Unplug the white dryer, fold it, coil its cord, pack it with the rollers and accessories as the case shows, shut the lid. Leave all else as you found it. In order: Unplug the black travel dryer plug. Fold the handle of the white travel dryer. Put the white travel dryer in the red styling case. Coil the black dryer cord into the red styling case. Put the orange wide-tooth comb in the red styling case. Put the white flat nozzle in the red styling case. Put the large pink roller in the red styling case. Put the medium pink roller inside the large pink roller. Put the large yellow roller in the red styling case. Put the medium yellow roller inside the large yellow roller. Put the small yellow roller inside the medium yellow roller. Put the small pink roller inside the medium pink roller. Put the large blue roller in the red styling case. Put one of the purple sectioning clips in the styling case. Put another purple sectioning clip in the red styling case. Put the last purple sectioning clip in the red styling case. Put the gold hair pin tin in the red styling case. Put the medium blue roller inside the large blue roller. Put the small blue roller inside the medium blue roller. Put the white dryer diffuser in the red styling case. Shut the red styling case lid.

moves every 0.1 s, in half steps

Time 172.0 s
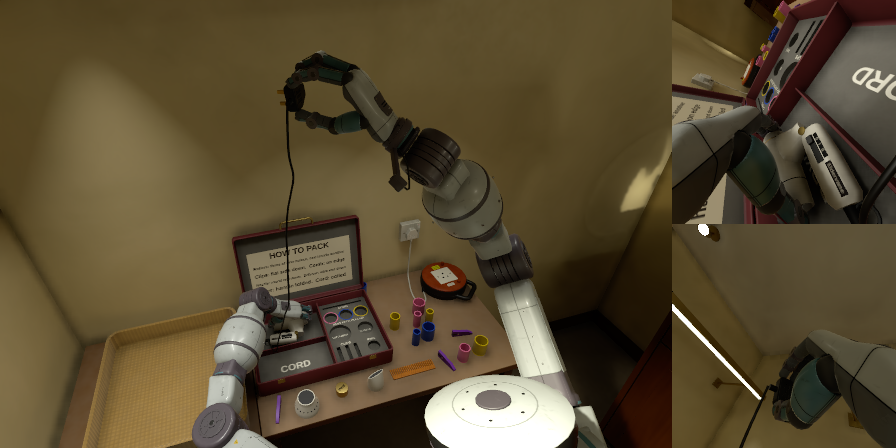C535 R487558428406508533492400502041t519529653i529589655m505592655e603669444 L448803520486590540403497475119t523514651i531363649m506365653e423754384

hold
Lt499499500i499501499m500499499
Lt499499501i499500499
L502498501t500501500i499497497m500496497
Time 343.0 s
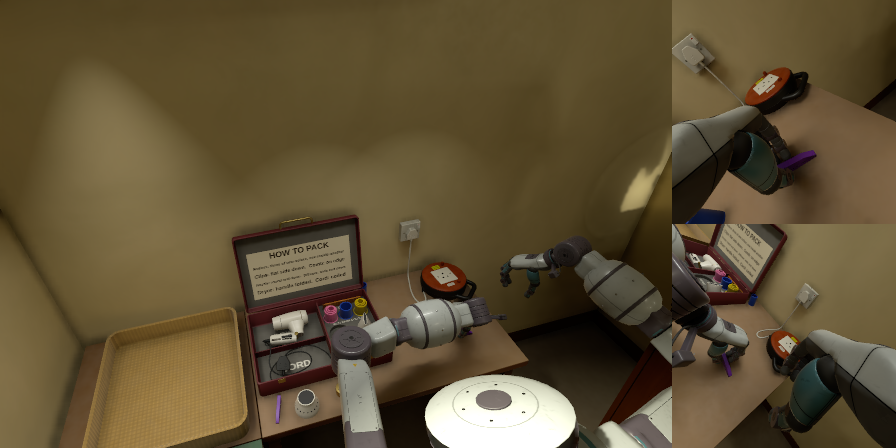C535 R657758511501600500435500576058t522519653i530597655m505597655e729731399 L610806506499600499511499401014t522458654i530423654m505424655e506743435

Lt500495500i500504500m500505500
Lt500494500i500505500m500506500
Lt500499500i500505500m500503500
Lt500496498i500501499m501501499
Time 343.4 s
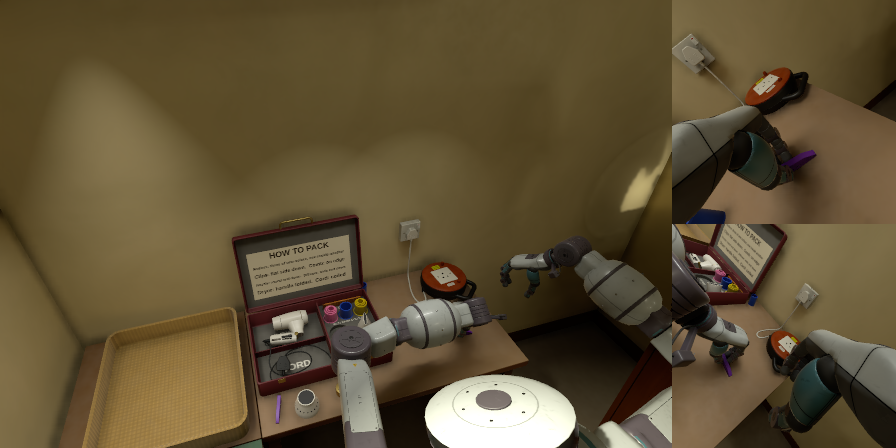C535 R657757511501600500435500576058t522519653i530597655m505597655e729731399 L610806506499600499511499401008t522455654i530426655m505428655e506743435

Lt500491496i500503498m501502498
Lt501487496i500504498m501503498
Li500506498
L500496500
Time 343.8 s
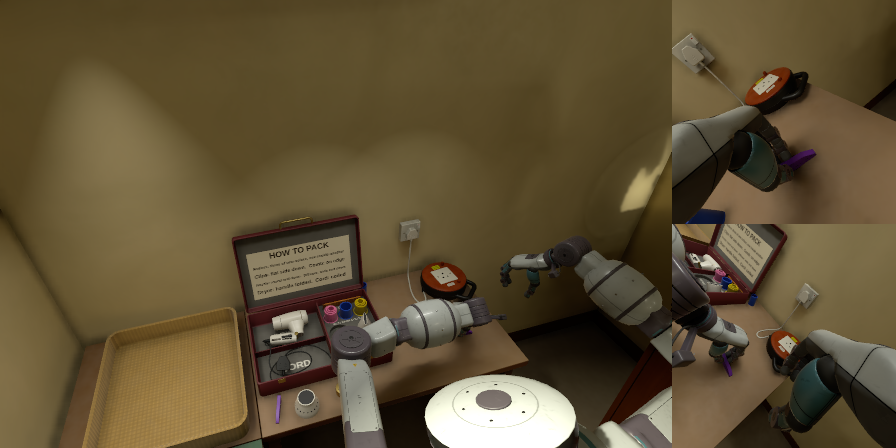C535 R657758511501600500435500576058t522519653i530597655m505597655e729732399 L610806506499600499511499401006t522453653i530426654m506427655e506743435

L498474499t500490497
L493450496500502500500
L474428494500510500500e463458497
L452418489500520500500e431452490
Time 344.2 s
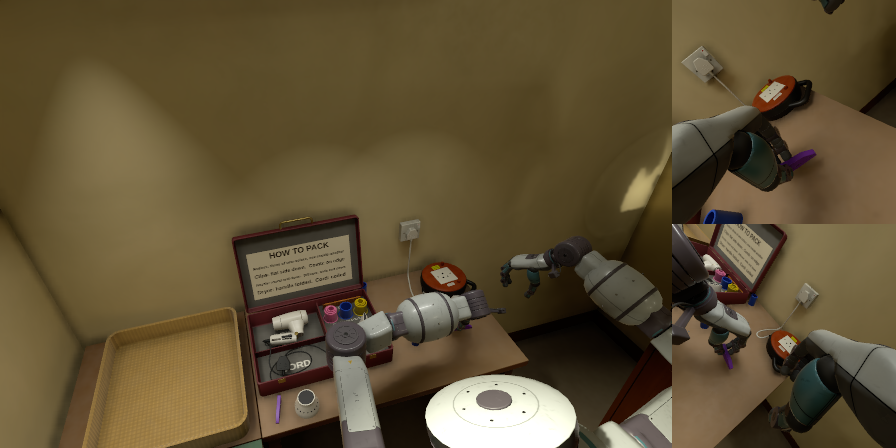C535 R657758511500600500435500576058t522519653i530597655m505597655e729732399 L606795505499600500506500400006t522453653i530426654m506427655e502738435

L424418482500530500500e401458479
L403430478500536500500e380468467
L389442476500542500500e368478456
L384454473497544501500e366488446
